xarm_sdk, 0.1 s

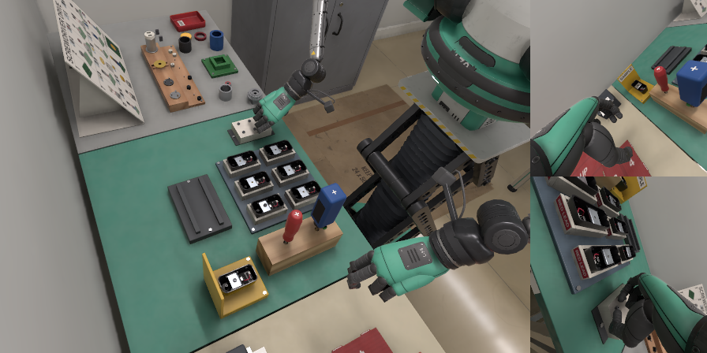R 361 -303 811, 19 -36 -91, 90 44 2, 6, tips 17 32 106, 18 62 108, 7 44 74, -10 40 66, -21 39 60. L 439 247 999, -1 -3 -100, -97 26 0, 54, tips 15 -12 124, 23 -81 125, 6 -81 126, -10 -40 66, -21 -40 59. Base. Camera 775 337 1584, -35 -49 -80, -89 45 11
right.set_servo_cartesian([360.8, -302.8, 810.6, 178.8, 24.2, 115.5])
right.set_gripper_position(55)
right.move_thumb(17.4, 31.8, 105.9)
right.move_index(18.3, 61.9, 107.6)
right.move_middle(6.6, 44.0, 73.9)
right.move_ring(-10.0, 40.2, 65.8)
right.move_little(-21.3, 39.0, 59.7)
left.set_servo_cartesian([439.1, 246.8, 998.8, 179.8, -1.6, -105.2])
left.set_gripper_position(476)
left.move_thumb(15.1, -12.2, 124.3)
left.move_index(23.5, -80.9, 125.1)
left.move_middle(6.1, -81.1, 125.5)
left.move_ring(-9.8, -39.9, 66.1)
left.move_little(-21.0, -39.5, 59.5)
base.move(0.0, 0.0, 0.0)

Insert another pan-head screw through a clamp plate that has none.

right.set_servo_cartesian([360.8, -302.9, 810.8, 178.9, 24.2, 115.5])
right.set_gripper_position(4)
right.move_thumb(17.4, 35.8, 105.9)
right.move_index(18.3, 56.9, 107.6)
right.move_middle(6.6, 44.0, 74.0)
right.move_ring(-10.1, 40.2, 65.3)
right.move_little(-21.1, 38.9, 59.8)
left.set_gripper_position(477)
left.move_thumb(15.1, -11.7, 124.3)
left.move_index(23.5, -81.1, 125.1)
left.move_little(-20.7, -39.5, 59.6)
base.move(0.1, -0.1, 0.0)
